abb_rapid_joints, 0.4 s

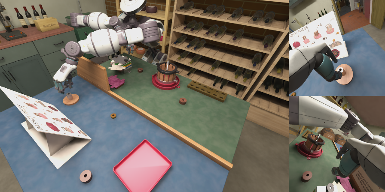R joints 138 19 -81 129 60 -46 54, 461 286 193, 11 41 -91, 23 87 42, 23, tips 21 28 153, 22 88 155, 9 55 92. L joints -27 142 58 79 80 -56 71, 979 270 102, 7 -11 -99, -92 -38 -2, 24, tips 21 -27 153, 22 -89 155, 9 -54 93. Torso joints 271. Base. Camera 1106 1089 660, -52 -52 -67, -71 70 1
T_ROB_R: MoveAbsJ [137.8,19.3,-81.4,128.9,60.1,-46.1,54.1], vmax, fine, tool0;
T_ROB_R: g_MoveTo 23.1;
T_ROB_R: Set_thumb [21.5,27.9,153.0];
T_ROB_R: Set_index [22.3,88.1,154.9];
T_ROB_R: Set_middle [8.9,54.6,92.3];
T_ROB_L: MoveAbsJ [-27.1,142.1,58.4,78.8,80.3,-56.1,70.7], vmax, fine, tool0;
T_ROB_L: g_MoveTo 24.0;
T_ROB_L: Set_thumb [21.1,-27.3,153.3];
T_ROB_L: Set_index [22.0,-89.0,155.0];
T_ROB_L: Set_middle [9.0,-54.4,93.0];
Set_torso [271.0];
Set_base [0.0,0.0,0.0];

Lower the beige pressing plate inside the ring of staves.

T_ROB_R: g_MoveTo 22.7;
T_ROB_R: Set_thumb [21.6,28.5,153.0];
T_ROB_R: Set_index [22.4,87.3,154.9];
T_ROB_R: Set_middle [8.8,54.7,92.1];
T_ROB_L: MoveAbsJ [-28.4,141.9,57.6,79.4,78.9,-54.3,71.8], vmax, fine, tool0;
T_ROB_L: Set_thumb [21.4,-27.5,153.3];
T_ROB_L: Set_index [21.9,-87.4,155.0];
T_ROB_L: Set_middle [9.0,-54.5,93.1];
Set_base [0.1,0.2,0.0];
